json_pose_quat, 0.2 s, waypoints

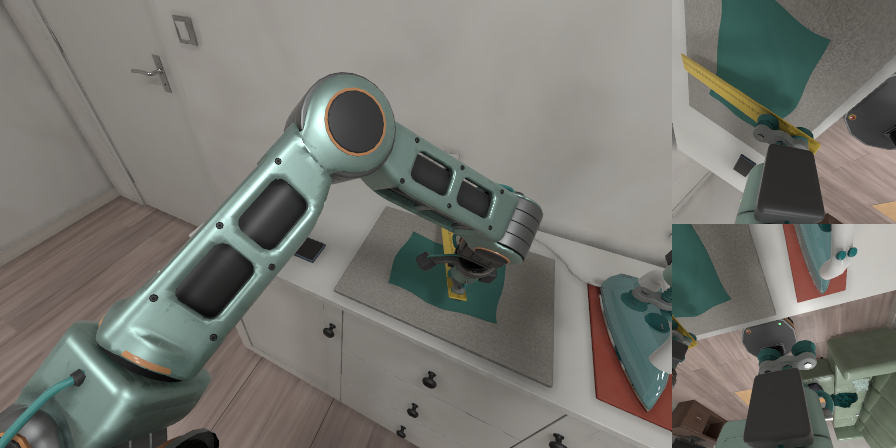R 557 -259 246, 0 0 -100, 0 -100 0, 40. L 583 -3 114, 28 7 -96, -93 -23 -29, 40. Camera 124 39 647, 64 34 -69, 47 -88 0
{"right": {"position": [0.557, -0.259, 0.246], "rotation": [0.001, -1.000, 0.000, 0.000], "gripper": 0.040}, "left": {"position": [0.583, -0.003, 0.114], "rotation": [0.116, -0.780, 0.608, -0.090], "gripper": 0.040}}

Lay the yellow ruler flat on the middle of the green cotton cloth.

{"right": {"position": [0.556, -0.259, 0.246]}, "left": {"position": [0.577, 0.013, 0.114], "rotation": [0.107, -0.730, 0.668, -0.096]}}
